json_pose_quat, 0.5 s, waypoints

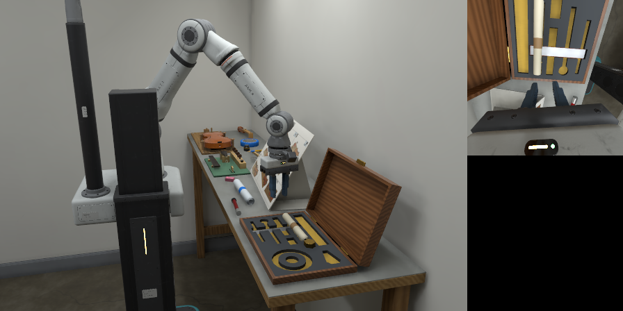R -215 -425 104, 0 -1 -100, -20 98 -1, 30. Base. Camera -1338 -75 582, 94 -17 -29, -18 -98 -1
{"arm": {"position": [-0.215, -0.425, 0.104], "rotation": [0.001, -0.098, 0.995, -0.003], "gripper": 0.030}, "base": [0.000, 0.000, 0.000]}

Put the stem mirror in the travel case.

{"arm": {"position": [-0.023, -0.364, 0.105], "rotation": [0.004, -0.293, 0.956, 0.002]}, "base": [0.000, 0.000, 0.001]}
